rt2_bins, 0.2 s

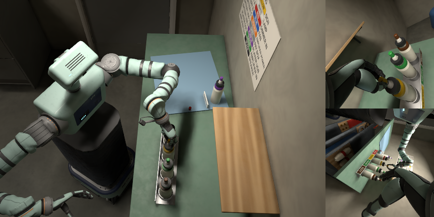R 406 -378 247, 84 9 -53, -10 99 0, 81, tips 13 -10 103, 18 89 104, 3 90 105. L 532 58 227, 1 0 -100, -98 20 -1, 8, tips 12 -31 105, 20 -52 105, 5 -51 105. Base. Camera 792 -420 1306, -29 47 -83, 85 53 0

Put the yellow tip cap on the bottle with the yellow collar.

0 128 128 128 128 128 128 0 128 128 128 128 128 128 128 128 128 127 128 124 128 128 128 255 128 128 128 128 128 128 128 128 128 128 128 128
